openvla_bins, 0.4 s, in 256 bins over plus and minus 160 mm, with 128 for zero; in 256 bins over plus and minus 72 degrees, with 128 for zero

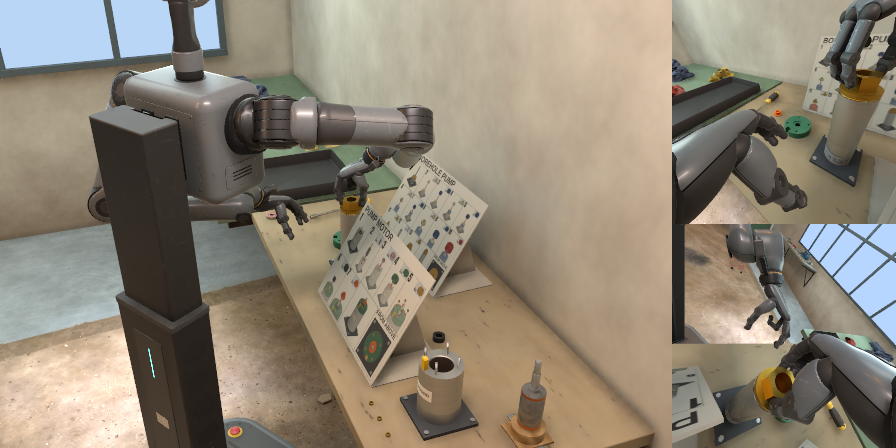R 45 -68 1901, 2 88 47, -89 -19 41, 37, tips 15 20 123, 26 74 124, 6 73 124, -13 41 57. L -116 9 1947, 51 82 26, -31 46 -83, 79, tips 17 1 123, 28 -94 125, 6 -94 125, -13 -40 67. Base. Camera 1857, -2 -88 -48

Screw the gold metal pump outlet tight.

128 127 128 129 146 138 60 128 128 128 128 128 128 128 128 128 128 128 128 128 128 128 128 128 128 208 128 128 128 128 128 128 128 128 128 128 128 128 128 128 128
